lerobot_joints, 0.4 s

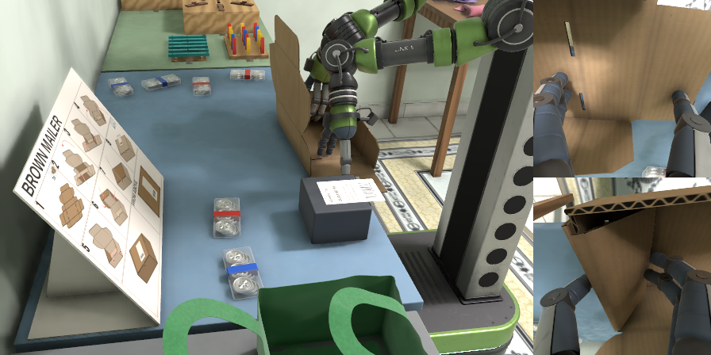R joints -35 -4 84 -41 -91 -52, 423 -93 836, 24 3 -97, -10 100 0, 52, tips 0 -30 145, 12 42 146, -12 35 146. L joints -20 -3 80 -37 -92 -62, 417 176 817, 5 0 -100, -6 100 0, 126, tips 0 76 146, 12 -75 146, -12 -74 146. Torso joints 784. Base. Camera 722 1138 1416, -13 -83 -54, -99 14 2
{"right_j1.pos": -34.7, "right_j2.pos": -4.5, "right_j3.pos": 84.2, "right_j4.pos": -40.7, "right_j5.pos": -90.7, "right_j6.pos": -52.0, "right_grip.pos": 41, "right_thumb_x.pos": 0.0, "right_thumb_y.pos": -29.8, "right_thumb_z.pos": 145.4, "right_index_x.pos": 11.5, "right_index_y.pos": 42.5, "right_index_z.pos": 146.5, "right_middle_x.pos": -11.5, "right_middle_y.pos": 35.4, "right_middle_z.pos": 146.4, "left_j1.pos": -19.5, "left_j2.pos": -2.7, "left_j3.pos": 80.0, "left_j4.pos": -37.4, "left_j5.pos": -92.2, "left_j6.pos": -62.2, "left_grip.pos": 100, "left_thumb_x.pos": 0.0, "left_thumb_y.pos": 75.5, "left_thumb_z.pos": 145.6, "left_index_x.pos": 11.5, "left_index_y.pos": -74.9, "left_index_z.pos": 146.2, "left_middle_x.pos": -11.5, "left_middle_y.pos": -73.8, "left_middle_z.pos": 146.2, "t1.pos": 784.0, "forward.pos": 0.0, "left.pos": 0.0, "turn_left.pos": 0.0}

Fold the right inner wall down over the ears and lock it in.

{"right_j1.pos": -33.8, "right_j2.pos": -4.3, "right_j3.pos": 82.4, "right_j4.pos": -41.0, "right_j5.pos": -89.1, "right_j6.pos": -51.8, "right_grip.pos": 37, "right_thumb_x.pos": 0.0, "right_thumb_y.pos": -26.1, "right_thumb_z.pos": 145.4, "right_index_x.pos": 11.5, "right_index_y.pos": 42.8, "right_index_z.pos": 146.6, "right_middle_x.pos": -11.5, "right_middle_y.pos": 35.3, "right_middle_z.pos": 146.5, "left_j1.pos": -19.9, "left_j2.pos": -2.3, "left_j3.pos": 78.7, "left_j4.pos": -37.8, "left_j5.pos": -92.0, "left_j6.pos": -61.5, "left_grip.pos": 94, "left_thumb_x.pos": 0.0, "left_thumb_y.pos": 71.5, "left_thumb_z.pos": 146.5, "left_index_x.pos": 11.5, "left_index_y.pos": -66.9, "left_index_z.pos": 149.2, "left_middle_x.pos": -11.5, "left_middle_y.pos": -72.3, "left_middle_z.pos": 146.8, "t1.pos": 783.4, "forward.pos": 0.0, "left.pos": 0.0, "turn_left.pos": 0.0}
